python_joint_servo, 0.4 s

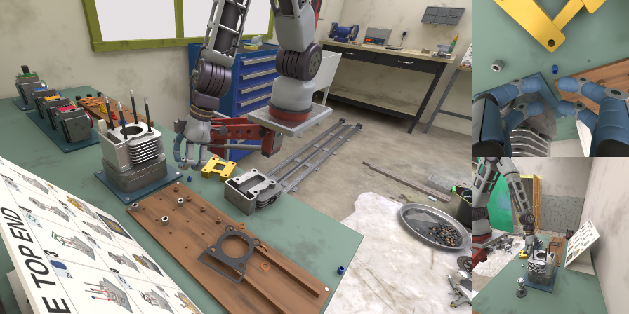R joints 90 32 128 -64 8 -6, 253 -492 53, -13 -27 -95, 93 -37 -2, 19, tips 19 -18 131, 18 17 131, -18 17 131, -18 -17 131. Torso joints 395. Camera 717 -840 445, -53 66 -53, 75 66 7
arm.servo_j([1.575, 0.558, 2.240, -1.123, 0.144, -0.102])
arm.gripper.move(0.019)
arm.move_thumb(0.019, -0.018, 0.131)
arm.move_index(0.018, 0.017, 0.131)
arm.move_middle(-0.018, 0.017, 0.131)
arm.move_ring(-0.018, -0.017, 0.131)
torso.move(0.395)

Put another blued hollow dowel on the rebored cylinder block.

arm.servo_j([1.585, 0.585, 2.167, -0.407, 0.198, -0.905])
arm.move_thumb(0.018, -0.017, 0.131)
